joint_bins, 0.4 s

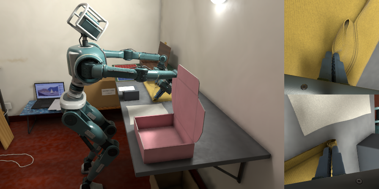R joints 84 12 -99 39 -67 115 -60, 493 -158 32, -64 -1 -76, -76 1 64, 5. L joints 82 12 -83 39 87 -101 -63, 579 156 30, -25 0 -97, -97 0 25, 3. Torso joints 311. Base. Camera 105 -1511 666, 19 90 -40, 98 -20 0

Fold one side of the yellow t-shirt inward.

128 131 128 134 128 126 131 14 125 138 129 150 129 128 140 1 128 128 128 128
